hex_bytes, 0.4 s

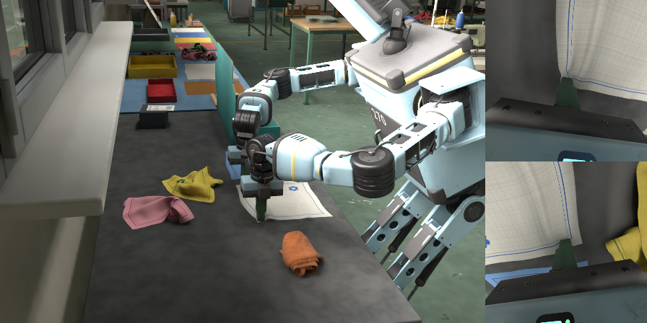R 20 697 1449, -1 100 0, -98 -2 -18, 0. L 63 697 1229, 0 100 1, 99 0 16, 0. Base. Camera 710, 1 40 92, 100 -2 0

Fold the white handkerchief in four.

8007F172D80B7FF816A2A80481E73B7F27DB7F5A2E800800800
